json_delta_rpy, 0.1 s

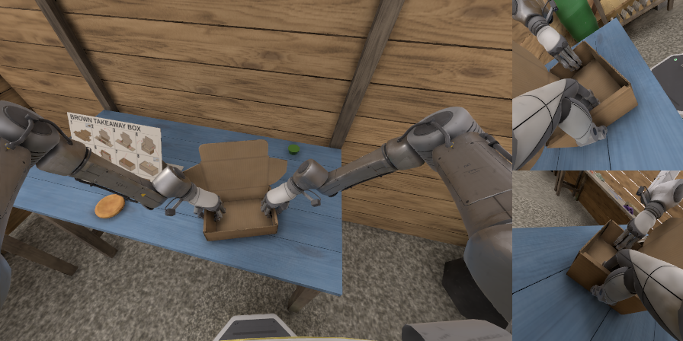R 530 -98 32, 1 0 -100, -12 99 0, 3, tips 19 51 132, 24 70 134, 6 70 136, -11 69 131. L 525 156 32, 0 12 -99, -3 99 12, 28, tips 15 -31 133, 25 -74 135, 6 -75 135, -11 -72 131. Base. Camera 134 -4 764, 64 -3 -76, -5 -100 0

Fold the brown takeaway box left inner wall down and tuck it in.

{"right": {"grip": 0.00}, "left": {"position": {"x": -0.8, "y": -0.5, "z": -0.6}, "grip": 0.34}}
